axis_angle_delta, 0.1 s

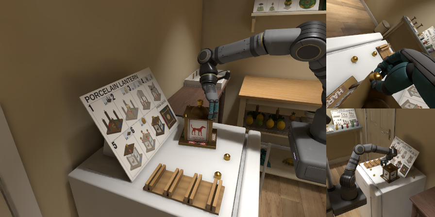R 467 136 132, 0 0 -100, -32 95 0, 12, tips 11 27 103, 18 52 105, 4 51 104. Base. Camera 344 825 459, 39 -83 -40, -91 -41 -3

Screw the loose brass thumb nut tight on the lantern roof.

position: 0.0 0.1 0.2; rotation: 0.00 0.00 -1.00 34.5; gripper: 0.0; thumb: 0.7 3.6 -2.1; index: -0.2 -2.5 -1.2; middle: 0.0 -1.1 -0.5
base: 0.0 0.0 0.0
